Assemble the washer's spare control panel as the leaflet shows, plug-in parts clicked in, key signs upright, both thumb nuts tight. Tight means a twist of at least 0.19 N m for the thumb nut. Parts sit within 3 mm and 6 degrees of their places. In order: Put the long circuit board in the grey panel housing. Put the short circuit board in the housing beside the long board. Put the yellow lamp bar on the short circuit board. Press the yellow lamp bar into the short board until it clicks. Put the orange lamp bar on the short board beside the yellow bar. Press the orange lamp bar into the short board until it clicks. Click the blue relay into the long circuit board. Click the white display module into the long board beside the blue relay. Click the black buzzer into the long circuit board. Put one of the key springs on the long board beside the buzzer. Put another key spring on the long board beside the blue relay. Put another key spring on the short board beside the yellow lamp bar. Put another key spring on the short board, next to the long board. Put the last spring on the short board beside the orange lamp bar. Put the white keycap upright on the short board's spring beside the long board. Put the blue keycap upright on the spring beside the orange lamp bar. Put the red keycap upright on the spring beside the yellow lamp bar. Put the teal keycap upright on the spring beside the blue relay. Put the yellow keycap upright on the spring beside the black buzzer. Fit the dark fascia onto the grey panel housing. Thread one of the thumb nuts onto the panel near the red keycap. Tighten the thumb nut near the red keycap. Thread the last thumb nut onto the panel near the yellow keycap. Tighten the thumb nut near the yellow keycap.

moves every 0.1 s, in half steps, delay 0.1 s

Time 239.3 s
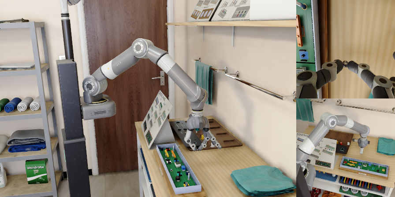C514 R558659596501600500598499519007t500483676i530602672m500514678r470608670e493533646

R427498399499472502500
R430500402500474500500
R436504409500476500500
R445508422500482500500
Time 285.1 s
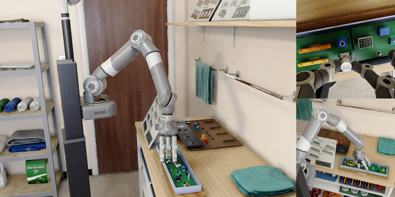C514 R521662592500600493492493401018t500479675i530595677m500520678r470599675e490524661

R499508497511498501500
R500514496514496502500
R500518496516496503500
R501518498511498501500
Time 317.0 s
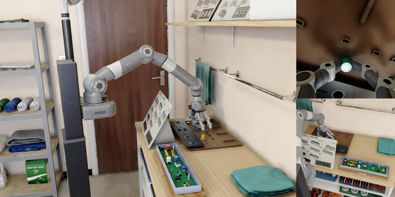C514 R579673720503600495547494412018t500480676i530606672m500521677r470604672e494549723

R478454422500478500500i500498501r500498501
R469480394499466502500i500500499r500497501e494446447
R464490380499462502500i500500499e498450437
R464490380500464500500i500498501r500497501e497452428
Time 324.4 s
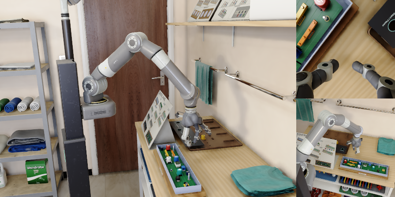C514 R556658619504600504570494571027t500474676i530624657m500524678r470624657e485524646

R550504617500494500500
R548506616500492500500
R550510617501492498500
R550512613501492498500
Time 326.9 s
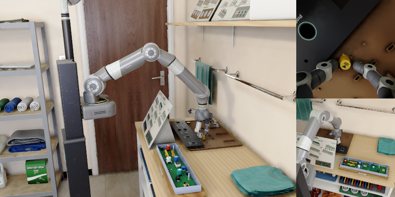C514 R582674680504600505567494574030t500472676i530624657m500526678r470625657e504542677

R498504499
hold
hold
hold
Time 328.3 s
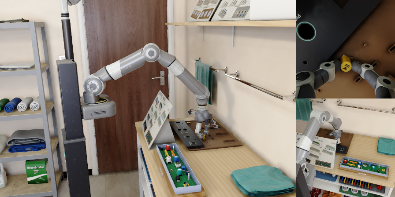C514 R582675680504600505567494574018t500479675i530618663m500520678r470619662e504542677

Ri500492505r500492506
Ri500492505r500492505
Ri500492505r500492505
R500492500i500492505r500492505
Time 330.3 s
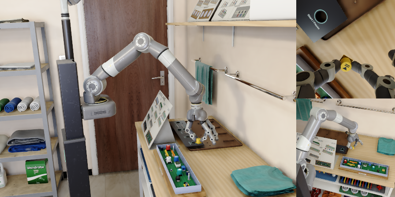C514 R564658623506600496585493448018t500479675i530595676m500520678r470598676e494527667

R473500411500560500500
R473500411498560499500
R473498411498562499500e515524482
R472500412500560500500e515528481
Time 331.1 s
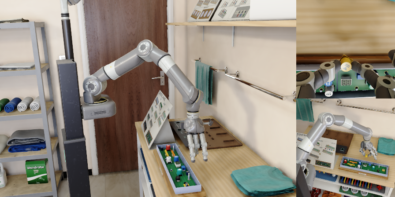C514 R551657582500600493506493400018t500479675i530595676m500520678r470598676e499538656

R473500411498560499500
R471500410498560499500
R473500411498560499500
R474500411499558497500
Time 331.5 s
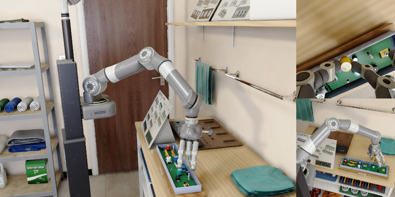C514 R545657562497600493459493409018t500479675i530595676m500520678r470597676e501547646

R475502416499556497500
R474506422500546500500
R479510431500534500500
R484514444498522499500
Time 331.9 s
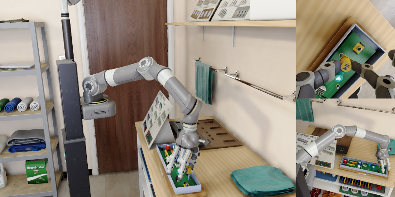C514 R540658544495600495427493432018t500479675i530595676m500520678r470597676e500559633

R487516461
R491512476
R495508487
R499504493
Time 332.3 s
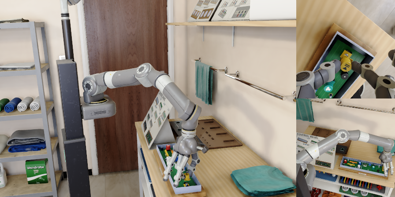C514 R537661536495600495423493437018t500479675i530595676m500520678r470597676e497566625

R499502497
hold
R500500500500502500500
hold
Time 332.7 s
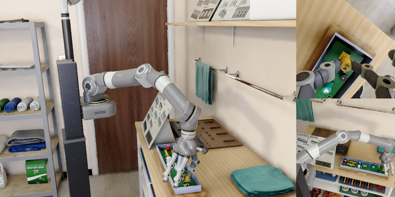C514 R537662535495600495423493437018t500479675i530595676m500520678r470597676e496567624

hold
hold
R500504500496500498500
R499508502492498499500
R500514504487498499500
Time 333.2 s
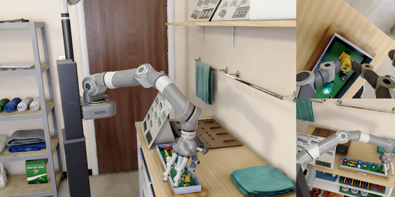C514 R537662535495600494422492437018t500479675i530595676m500520678r470597676e497566624

R500516504483500499500
R500516504
R499512502496500500500
R498508499500500500500
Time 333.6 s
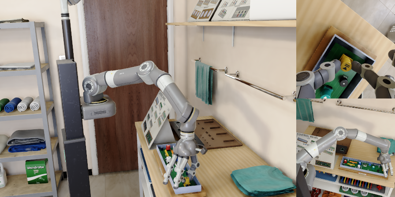C514 R537666536496599485423487438018t500479675i530595676m500520678r470597676e500564631

R499502502504500502500
R500502500508500501500
R499504497514500502500
R500504496514500502500
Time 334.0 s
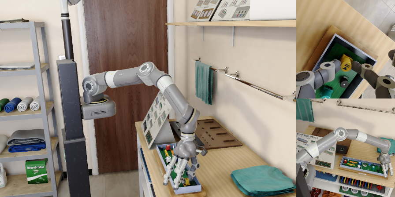C514 R537667536495599487423488437018t500479675i530595676m500520678r470597676e499566629

R500502496511500501500
hold
R500500500
hold
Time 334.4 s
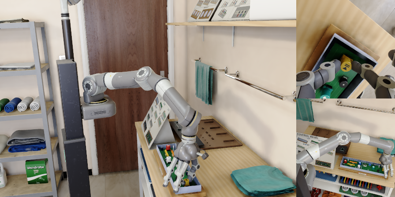C514 R537667535494600495423492437018t500479675i530595676m500520678r470597676e496570623

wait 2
Rt500505499m500491497
Rt500499500m500499500
Rt500499500m500501500
Rt500498500m500503500
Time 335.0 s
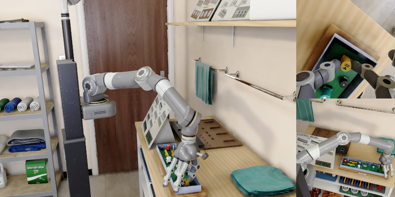C514 R537668535494600495423493437019t500478676i530595676m500520678r470597676e496570623

hold
Rt500498500
Ri500505497r500505497
Rt500498500i500517491r500515491
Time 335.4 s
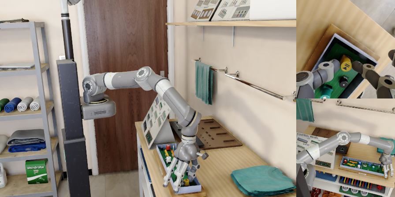C514 R537668535494600495423493437024t500476676i530595676m500523678r470598676e496570623

R500492500i500520488r500516490
R500478500i500516490r500516489
R499454502i500512491r500514490
R498428504500498500500i500509494m500501500r500510492
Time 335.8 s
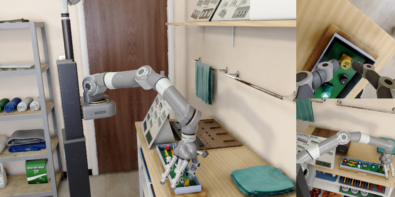C514 R537664536494600495423493437026t500474676i530615664m500523678r470616664e496569623

R495416522500486500500i500507495r500506495
R487422553503466499500i500504497
R482434578504450500500
R479448589504444500500i500501499r500501499
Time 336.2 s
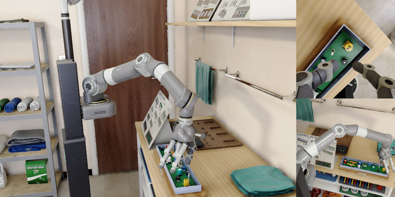C514 R535647543497600495436494424027t500474676i530624658m500524678r470624658e496553630

R477456593504442500500
R477458593504440500500e471414564
R479460589506442501500i500502498
R481466579505450502500
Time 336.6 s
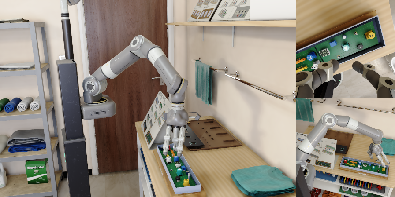C514 R530637563500600496475497403027t500474676i530623659m500524678r470625657e491531646

R485472568505458502500
R487476553504464502500
R491482540504474502500
R494488528504482502500
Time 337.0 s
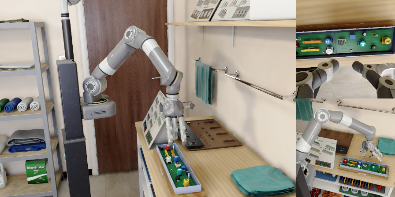C514 R527631577501600499506498400027t500474676i530623659m500524678r470625657e483518654

R497492516502488501500
R498496510
R499498506502498501500
hold
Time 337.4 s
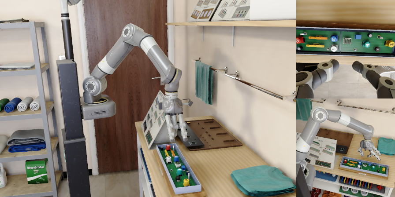C514 R526629581500600500514500401027t500474676i530623659m500524678r470625657e480515656

R499500502
R499500502
R499498502500498500500
hold
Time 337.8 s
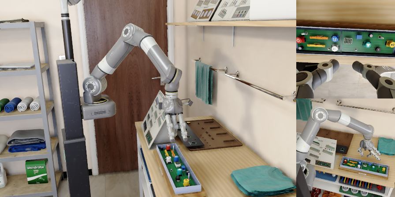C514 R526629581500600500514500401027t500474676i530623659m500524678r470625657e480515656

R500500500
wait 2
Rt500497501i500501499m500502501r500499501
Rt500482506i500494505m500517505r500492507
Rt500459506i500484511m500534505r500480514
Rt500444501i500475515m500553501r500474517
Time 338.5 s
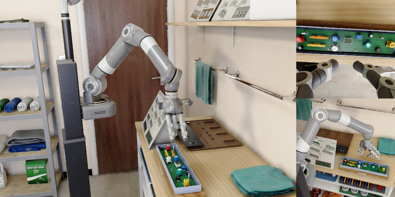C514 R526629581500600500515500401036t500470678i530621661m500529680r470623659e480515656

Rt500451495i500481511m500549496r500475514
Rt500470494m500532494r500484508
Rt500483494i500493502
hold
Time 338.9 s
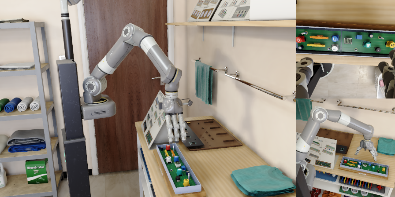C514 R526629581500600500515500401148t500415679i530596676m500586680r470594677e480515656

hold
R512500512t500506499i500492500m500493500r500492500
R527500528t500511500i500487500m500488500r500487500
R547500552t500511500i500488500m500489500r500488500
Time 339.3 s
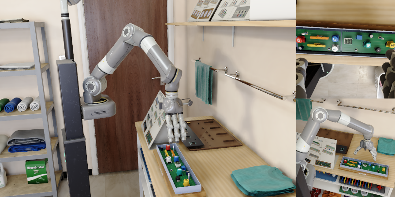C514 R527629582500600500515500401152t500409676i530588678m500588678r470589678e480515657

R564500571t500509500i500490500m500490500r500490500
R577500586t500507500i500495500m500496500r500496500
R584500591i500497500m500497500r500496500
R586500592t500498500m500499500r500499500
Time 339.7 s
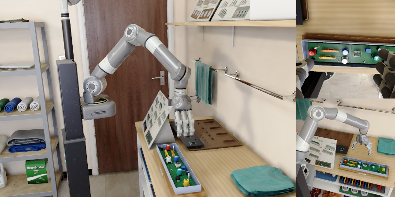C514 R540629597500600500515500401129t500422677i530574678m500574679r470575678e483516664

R586500592t500498499i500499500m500498500r500498500
R585500594500500500500t500499500i500499500m500501500r500499500
R583502593t500506500i500496500m500498500r500496500
R578506599500492500500t500502500i500499500m500500499r500499500
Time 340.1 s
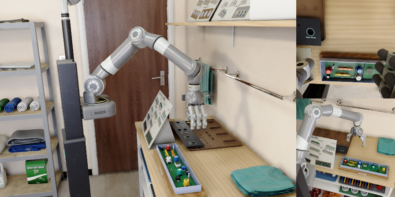C514 R557629615500600500515500401128t500422676i530573678m500573679r470573678e489521674

R567512603501482498500t500507500i500497500m500497500r500497500
R549522610501468498500t500500499i500501500m500500499r500502500
R526532611501456498500
R504540603499446497500i500502500m500501500r500502500
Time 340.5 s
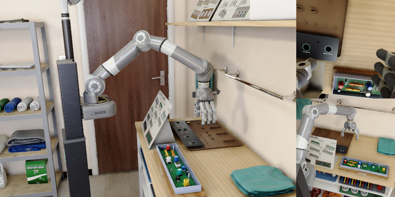C514 R574632641500600500528500404121t500427676i530571678m500572678r470571678e493526683

R485542592498440499500
R470544581500438500500
R464544574501438498500
R460544569501438498500
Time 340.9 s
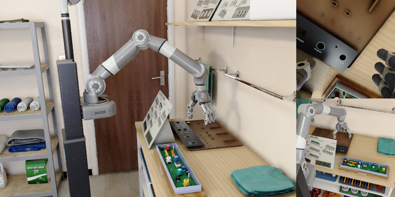C514 R572642662500600499567499426124t500425676i530572678m500573678r470572678e490523690

R460544569500438500500
R460544568500440500500
R459544567500440500500
R460542563500442500500
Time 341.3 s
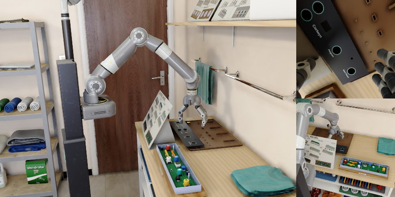C514 R564651676501600499592498461124t500425676i530572678m500573678r470572678e487520692

R465540563500446500500
R474538561500456500500
R483536556502470501500
R494528543502484501500
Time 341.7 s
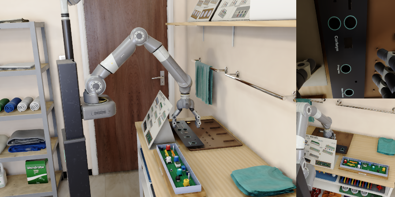C514 R556661692502600500600498507124t500425676i530572678m500573678r470572678e486520694

R504520530
R504512520
R503506512
hold
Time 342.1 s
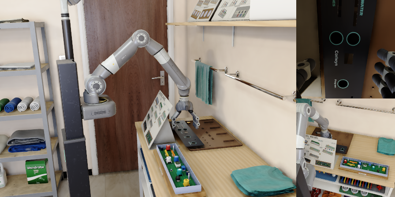C514 R555666699502600500599498515124t500425676i530572678m500573678r470572678e488523697

R501500503
hold
R499502502
hold
hold
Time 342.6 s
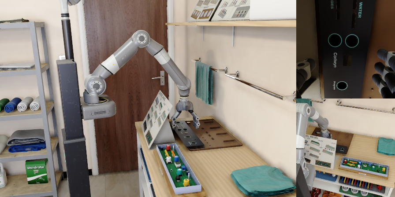C514 R556666700502600500599498514124t500425676i530572678m500573678r470572678e489524698

hold
R501510498
R501520498
R500526500
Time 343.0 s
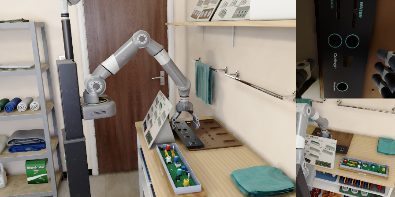C514 R556667700502600500599498514124t500425676i530572678m500573678r470572678e489524698

R500528500
R498526499
R498522499
R500514500
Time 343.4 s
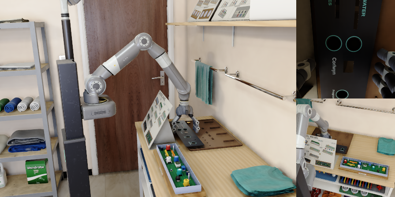C514 R555674700502600500599498514124t500425676i530572678m500573678r470572678e492528698

R500506500
R501502498
hold
R500500500
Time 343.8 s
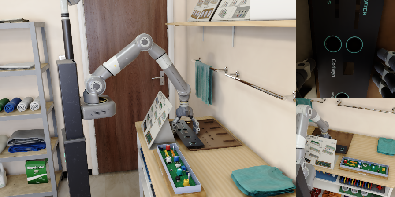C514 R556676700502600500599498514124t500425676i530572678m500573678r470572678e493529698

hold
Rt500506500i500496500m500496500r500496500
Rt500512500i500488500m500488500r500488500
Rt500505501i500499500m500499500r500501500
Rt500503501i500500501m500500501r500501500
Rt500507502i500499501m500499501r500499501
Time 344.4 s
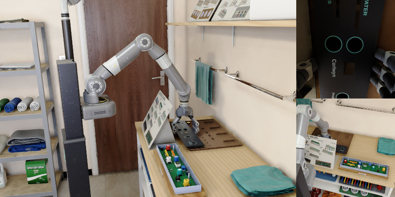C514 R556676700502600500599498514112t500431676i530566678m500566678r470567678e493529698

Rt500513501i500494501m500494501r500493501
Rr500494501
Rt500512500i500493500m500493500r500493500
hold
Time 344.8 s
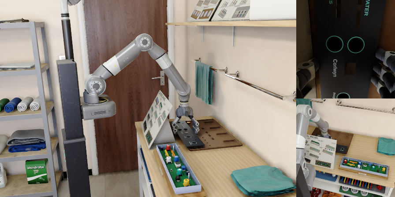C514 R556676700502600500599498514109t500434677i530566679m500567679r470567678e493529698

Rt500512500i500492500m500492500
Rm500493500
Ri500493500
hold
R500498500
R500490500
R500476500
R500460500
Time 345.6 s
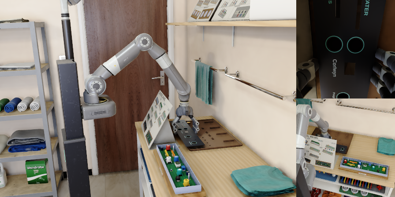C514 R556674700502600500599498514109t500434676i530566678m500566678r470566678e493528698

R500444496e472470503
R503434475
R506432452
R513456414
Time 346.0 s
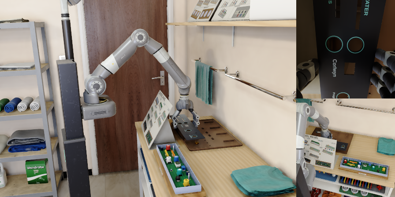C514 R556662697502600500599498514109t500434676i530566678m500566678r470566678e487522697

R516482387
R517496376
R515498375
R515500375
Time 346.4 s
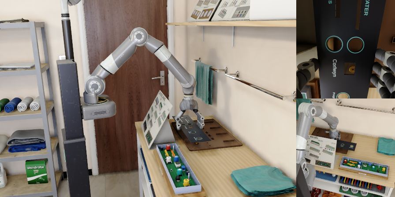C514 R559658672502600501599498514109t500434676i530566678m500566678r470566678e487520685

R517500376
R519500377
R514498377
R510498377
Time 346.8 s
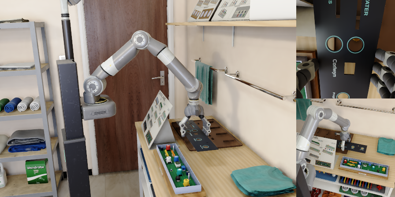C514 R563658644501600501599498514109t500434676i530566678m500566678r470566678e491524671

R502500376
R488500378
R468498382
R443498393
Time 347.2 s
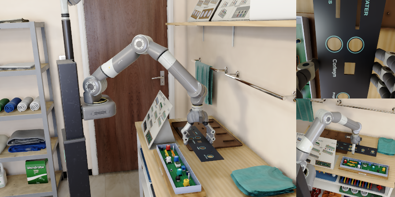C514 R562658617501600501599499514109t500434676i530566678m500566678r470566678e492529656

R421500407
R410500424
R405498435497502501500
R413502445
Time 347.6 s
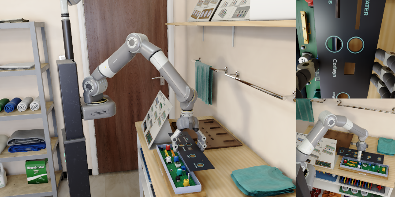C514 R544658597502600501599498514109t500434676i530566678m500566678r470566678e486526645

R430506451
R453510454
R470514460
R485514471501500503500
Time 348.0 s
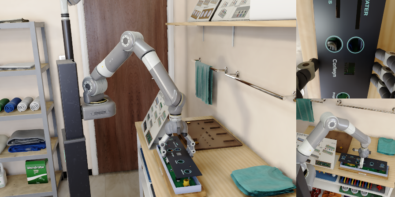C514 R530660586502600500599498514109t500434676i530566678m500566678r470566678e479523638

R494510480
R499508488
R498504495
R499500497
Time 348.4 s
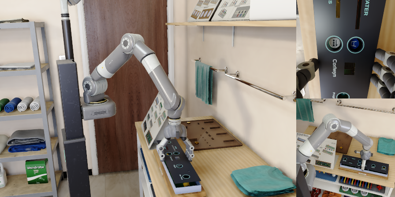C514 R529663582500600501599499514109t500434676i530566678m500566678r470566678e480526634

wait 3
R500498500
hold
hold
R500506500
R500512500498498499500
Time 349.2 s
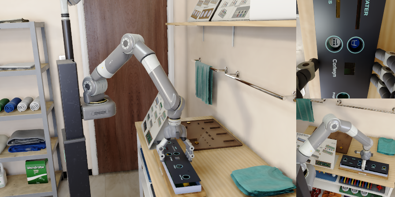C514 R529663581501600500599499514109t500434676i530566678m500566678r470566678e480526634

R500514500
R500512500
R498510499
R500510500
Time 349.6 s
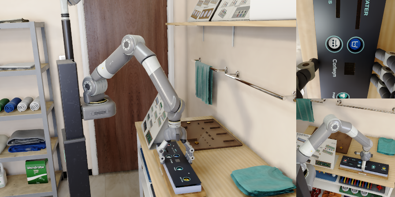C514 R529666581501600500599499515109t500434676i530566678m500566678r470566678e481527633

R500508500
R500506500
hold
R500504500
